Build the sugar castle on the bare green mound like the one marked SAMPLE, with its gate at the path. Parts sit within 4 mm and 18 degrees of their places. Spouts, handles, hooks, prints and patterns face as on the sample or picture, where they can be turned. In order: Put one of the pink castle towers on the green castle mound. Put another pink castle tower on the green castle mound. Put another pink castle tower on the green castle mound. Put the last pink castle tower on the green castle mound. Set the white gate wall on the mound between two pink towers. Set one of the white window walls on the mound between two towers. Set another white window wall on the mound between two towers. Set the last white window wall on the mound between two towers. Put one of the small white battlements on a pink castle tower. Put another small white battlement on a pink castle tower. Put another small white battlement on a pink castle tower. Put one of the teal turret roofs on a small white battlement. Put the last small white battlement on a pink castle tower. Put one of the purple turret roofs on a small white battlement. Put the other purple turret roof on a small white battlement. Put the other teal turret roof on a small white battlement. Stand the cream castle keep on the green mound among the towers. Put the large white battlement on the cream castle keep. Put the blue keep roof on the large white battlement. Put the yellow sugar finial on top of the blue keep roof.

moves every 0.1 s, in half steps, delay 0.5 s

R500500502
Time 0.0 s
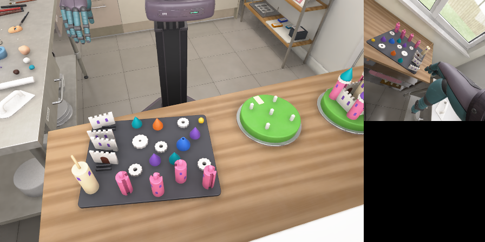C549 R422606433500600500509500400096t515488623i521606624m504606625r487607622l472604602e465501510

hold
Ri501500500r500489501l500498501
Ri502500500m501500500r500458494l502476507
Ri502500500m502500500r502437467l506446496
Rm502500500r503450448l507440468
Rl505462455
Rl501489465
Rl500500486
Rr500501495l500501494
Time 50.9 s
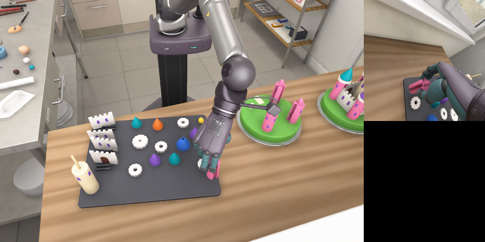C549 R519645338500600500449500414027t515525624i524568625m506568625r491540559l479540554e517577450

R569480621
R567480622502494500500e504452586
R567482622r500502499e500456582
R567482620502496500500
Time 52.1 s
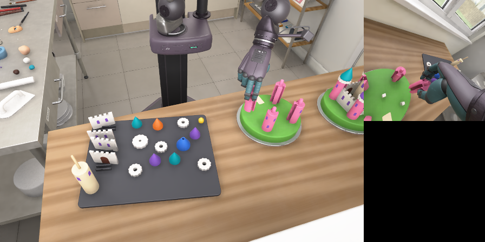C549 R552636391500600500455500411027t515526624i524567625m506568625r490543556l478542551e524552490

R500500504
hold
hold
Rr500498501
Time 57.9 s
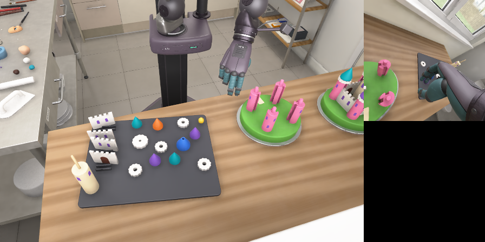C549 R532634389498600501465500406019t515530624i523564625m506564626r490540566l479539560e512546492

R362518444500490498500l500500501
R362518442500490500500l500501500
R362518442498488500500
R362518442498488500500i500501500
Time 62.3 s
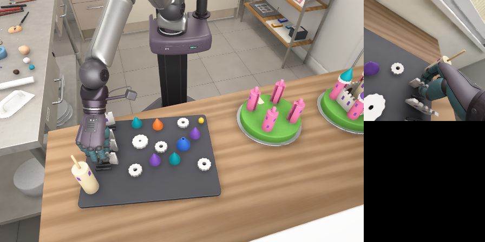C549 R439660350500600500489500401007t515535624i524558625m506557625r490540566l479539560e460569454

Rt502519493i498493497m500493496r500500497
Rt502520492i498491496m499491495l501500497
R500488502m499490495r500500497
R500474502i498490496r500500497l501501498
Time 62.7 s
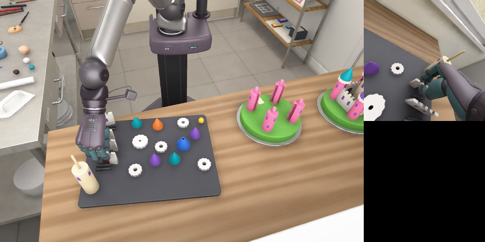C549 R439660350500600500489500401004t515535625i524554626m506554626r490540566l479539560e460569454

R504452504500498500500t502518493r500500497l500500498
R515430509500496500500r500500497l500500498
R535416518498492500500
R562412530498490498500r499501497l500501498
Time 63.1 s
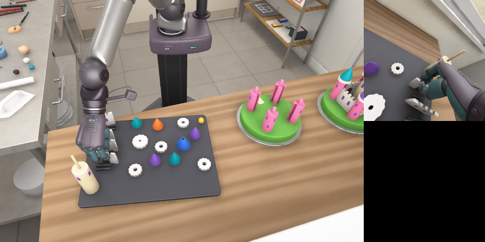C549 R439660350500600500489500401001t515538624i524554625m506554625r491540563l479539557e460569454

R589420540498488498500
R608432548500488498500
R618448554500488500500r500501499l500501498
R624460557500488500500
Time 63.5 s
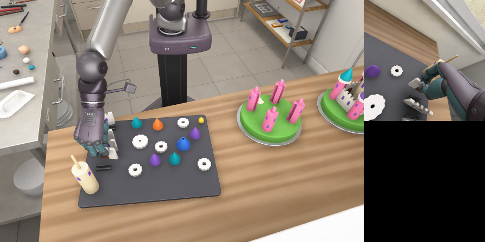C549 R441651350500600500491500400001t515538624i524554625m506554625r491540559l479540554e461565458

R626468557500486500500
R629472559500486500500r500502499
R629474559500486498500
R629474559498488498500
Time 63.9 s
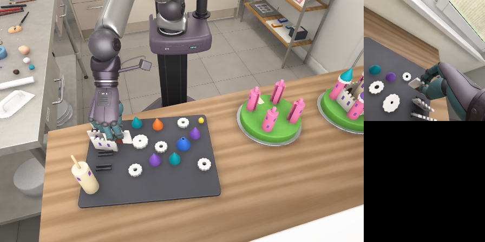C549 R456639357501600499497499400001t515538624i524554625m506554625r490541557l478541552e468556466

R627474559498488498500
R627474559498488500500
R627474559500486500500
R626476557500486500500
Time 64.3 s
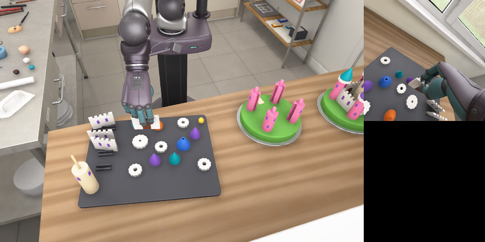C549 R477635366501600499505499400001t515538624i524554625m506554625r490543556l478542551e477549475

R628476557500486498500
R629476559500488498500
R629474559500488498500
R627474559498486498500
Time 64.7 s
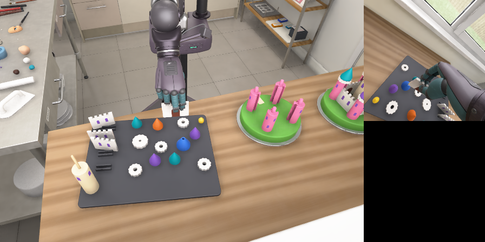C549 R498631374501600498512497401001t515538624i524554625m506554625r490543556l478542551e484545484

R627474559498486498500
R627476559498486498500
R627474559500488500500
R626476557500488500500
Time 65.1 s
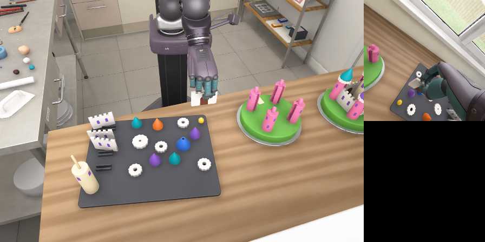C549 R519627383502600497519497402001t515538624i524554625m506554625r490543556l478542551e489543490

R624478557500488500500
R620484556498486498500
R610494552498488498500
R593506545500490498500
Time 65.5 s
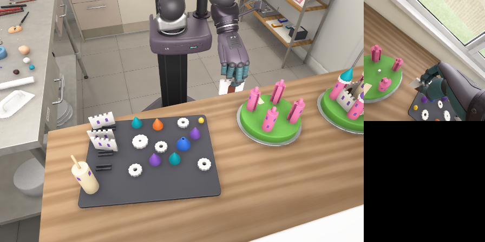C549 R540623392502600497526496404001t515538624i524554625m506554625r490543556l478542551e493542495

R569518533500492498500
R544524523
R521524513
R507516508
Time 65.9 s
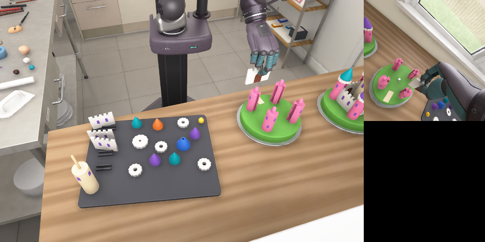C549 R560621400503600496533495406001t515538624i524554625m506554625r490543556l478542551e497542495

hold
hold
hold
hold
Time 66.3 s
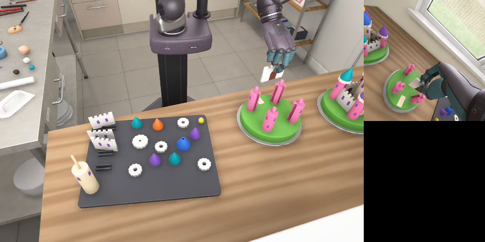C549 R570624404503600496536495407001t515538624i524554625m506554625r490543556l478542551e500543494

hold
R496498500
hold
hold
R496498502
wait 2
Rr499498501
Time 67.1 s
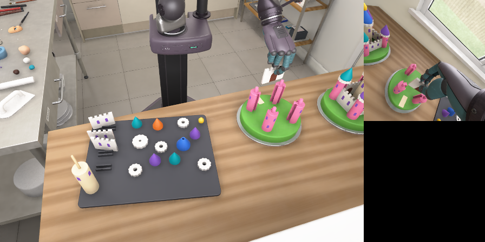C549 R570625405504600496536495407001t515538624i524554625m506554625r490543556l478542551e501543494

hold
Rr500498501
Rr500498501
hold
Rr500498501
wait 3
R498502502498500502500
R498510502496502504500
R498520502
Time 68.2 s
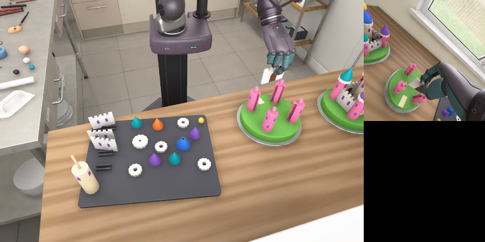C549 R570625404504600496536495407001t515538624i524554625m506554625r490538558l478542551e501543494

R498530502
R498534502
R496532502
R496528502
R496524502
R498516502
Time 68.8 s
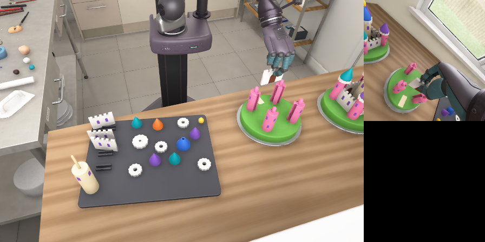C549 R570628404502600495535495407001t515538624i524554625m506554625r490538558l478542551e502543493

hold
hold
hold
hold
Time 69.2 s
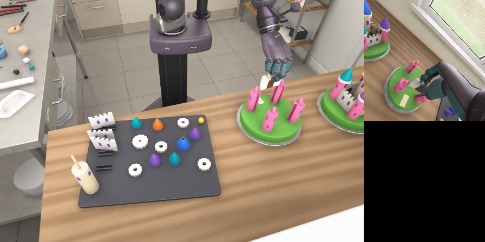C549 R570633404502600495535495407001t515538624i524554625m506554625r490538558l478542551e504544492

R498512502
R498526502
R496542502
R496550502
R496556502
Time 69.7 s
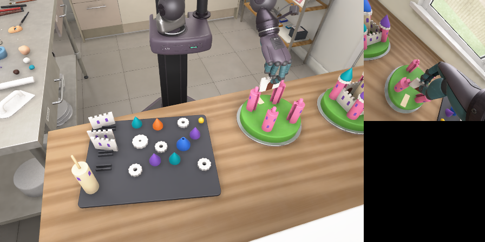C549 R570634404502600495535495407001t516538624i524554625m506554625r490538558l478542551e505544492

R498558502
R498556502
R498548502
R498536502
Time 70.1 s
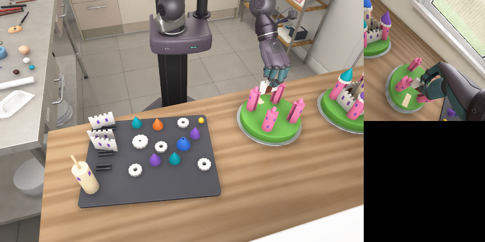C549 R570640404502600495535495407001t516538624i524554625m506554625r490538558l478542551e507545491

R498526502
R496516502
hold
hold
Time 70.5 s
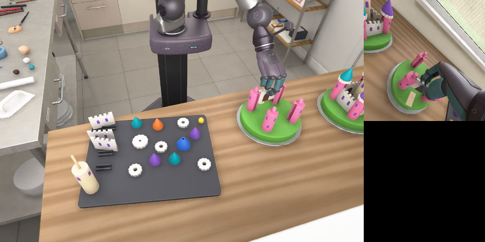C549 R570649404501600495535495407001t516538624i524554625m506554625r490538558l478542551e512547488

hold
Rt501509497i499495498m500495498
Rt499500500i500499500m500499500
Rt500498500i500502500m500502500
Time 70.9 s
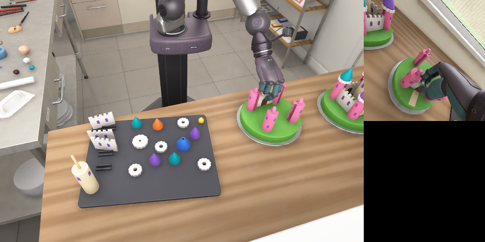C549 R570653405502600495535494407001t516538624i524554625m506554625r490538558l478542551e514548488

Rt500496500i500504500m500504500
Rt500496500i500505500m500505500
hold
Rt500499500i500503500m500504500r500501504l500499504
Rr500500503l500499503
R498488502i499502500r500502505l501498506
R498472502r500501504l500499503
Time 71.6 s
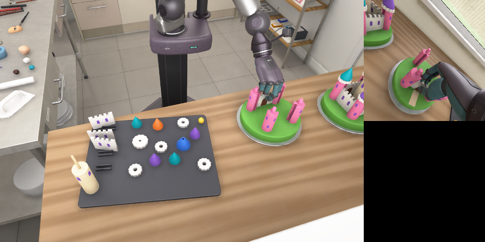C549 R570653405502600495535495407008t515534624i524557625m506557625r490538558l478542551e514548488

R494450500l500500503
R490428501t500499500r500500502l500500502
R470412498
R443404494502500500500
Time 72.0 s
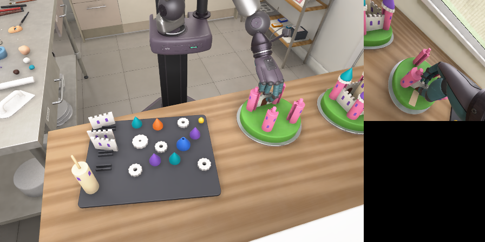C549 R570653405502600495535495407014t515532624i524561625m506562625r490539561l478541554e514548488

R413412490l501500501
R387430486r500500501
R370454483502500502500
R360474482
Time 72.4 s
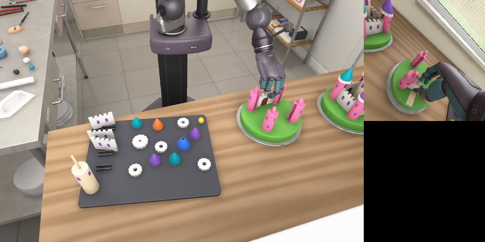C549 R569645404502600495535494407015t515532624i523562625m506562625r490540565l478540558e508546490

R356492482
R356502482
R354510482502502500500
R354514482
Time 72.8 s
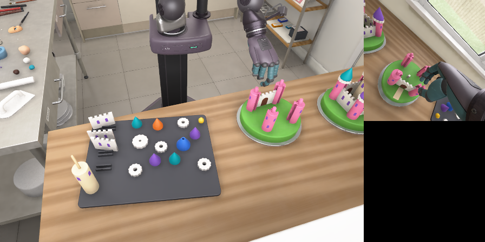C549 R555632403502600495535495407016t515531624i523562625m506562625r490540566l479539559e495542496

R354516482
R356514482
R356516482
R356516482500500502500
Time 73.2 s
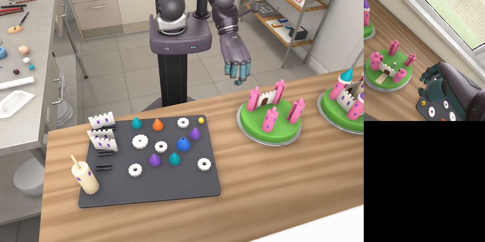C549 R536631400501600496535496406016t515531624i523562625m506562625r490540566l479539559e489540499

R356516482
R354516482502500502500
R355516484
R357516484
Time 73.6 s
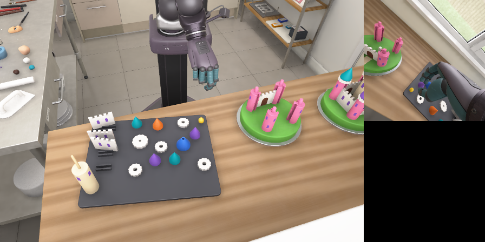C549 R510633397501600497534497406016t515531624i523562625m506562625r490540566l479539559e482540499

R357516484
R356516482500502500500
R356516482
R356516482
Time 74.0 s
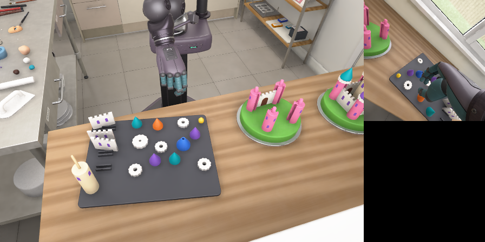C549 R487636394501600498534498406016t515531624i523562625m506562625r490540566l479539559e476541496

R361520484502500502500
R365526486
R379532487
R401540489500502500500
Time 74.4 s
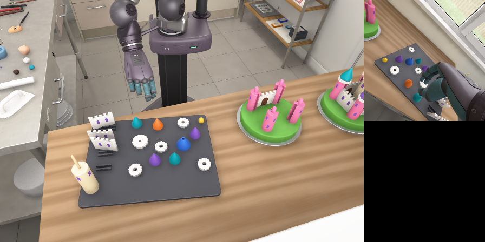C549 R463639391501600499534499406016t515531624i523562625m506562625r490540566l479539559e468544490

R429542493
R458542497
R480532499
hold
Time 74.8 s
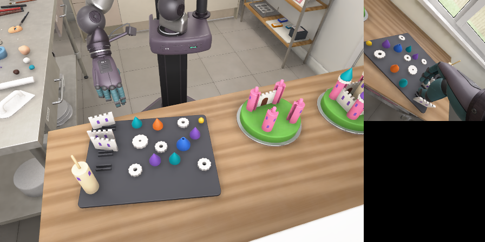C549 R441643389500600500534500406016t515531624i523562625m506562625r490540566l479539559e457549484

hold
hold
hold
hold
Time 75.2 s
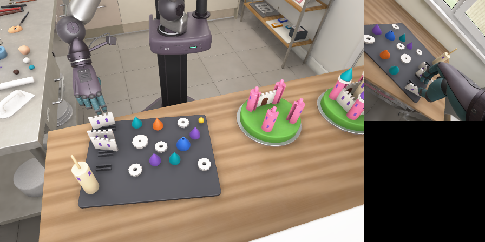C549 R429649387501600500533500406016t515531624i523562625m506562625r490540566l479539559e450554481

hold
hold
hold
hold
R504500502
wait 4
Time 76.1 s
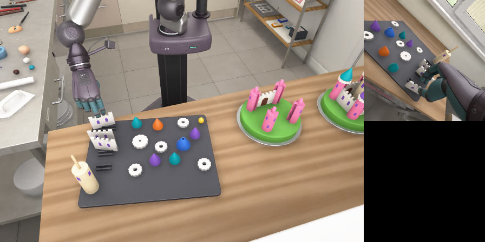C549 R429651387500600500533500406016t515531624i523562625m506562625r490540566l479539559e450554480

R500510504
R502522504
R502536504
R502540502
R500538502
R500530502
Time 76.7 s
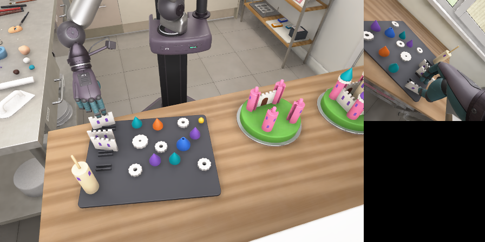C549 R429651387500600500533500406016t515531624i523562625m506562625r490540566l479539559e450554480

hold
R502508502
hold
hold
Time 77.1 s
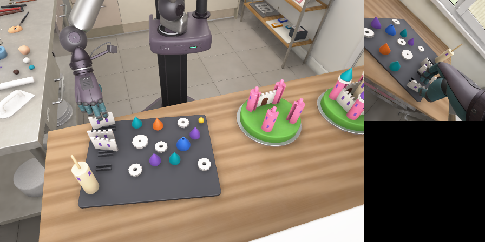C549 R430657387500600500533500406016t515531624i523562625m506562625r490540566l479539559e448556479

hold
Rt500504500i500495500m500495500
hold
Ri500495500m500495500
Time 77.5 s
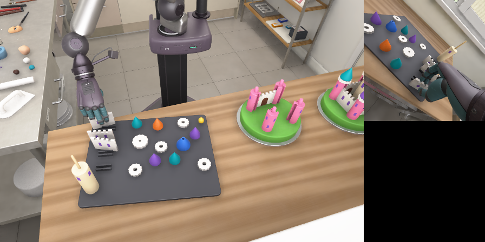C549 R429660387500600500533500406016t515531624i523562625m506562625r490540566l479539559e447557478

Rt500503501i500494500m500494500
Rt500503501i500495500m500495500
Ri500494500m500495500
Rt500508497i499497498m499497498r500501499
Rt501516494i498494497m499494496r500500497l500500497
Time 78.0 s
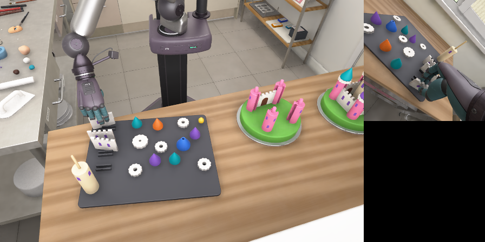C549 R430660387500600500533500406008t515535624i523558626m506558625r490540566l479539559e446557478

R500496502t502522490i498492495m499492494
R500482502t502520492r500500497
R504464502t502520492i498489496m499489495r500500497l501501498
R520444503500498500500t502519493r500500497l501501498
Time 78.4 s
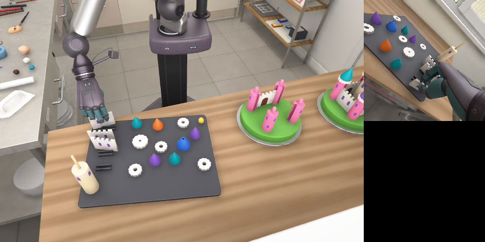C549 R430660387500600500533500406004t515535626i524553626m507553626r490540566l479539559e447557478

R542432501r500500497l500501498
R574432501
R602440501m500490495r500501497l500500498
R624452501
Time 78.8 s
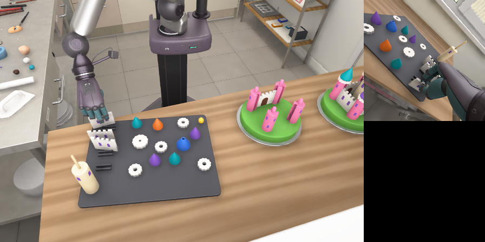C549 R429659387500600500533500406001t515538624i524554625m506554625r490540563l479540556e447556479

R634460500t502521492r500501498l500501498
R638468500498500498500
R640472500r500501499l500501499
R640474500498498498500
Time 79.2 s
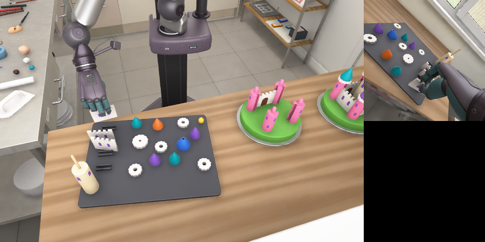C549 R437649387500600500534500406001t515537624i524553626m506553626r490540560l479541554e455551482

R642474500
R642474498t502520492r499501499l500500499
R642474500498500498500
R640472498
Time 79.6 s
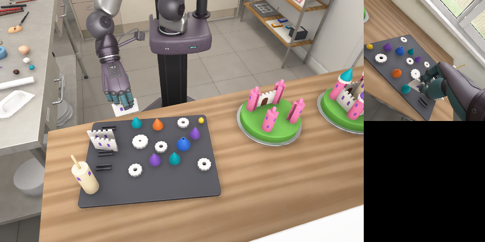C549 R455643386500600500534499406001t515537624i524553626m507553626r490541557l478542552e463547485

R640472500
R640472500498498498500
R642474500
R640474500
